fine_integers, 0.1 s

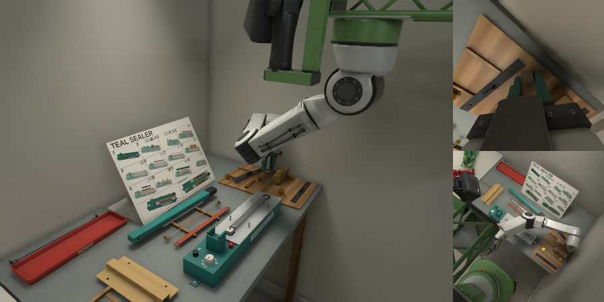R 701 -402 39, 9 -8 -99, -64 -77 0, 29. Base. Camera 208 762 617, 49 -79 -37, -84 -54 3
70112,-40155,3938,29084,-10586,1713,2890,0,0,0

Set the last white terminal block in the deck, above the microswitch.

70161,-40170,2934,29076,-10581,1743,2890,-11,1,-3
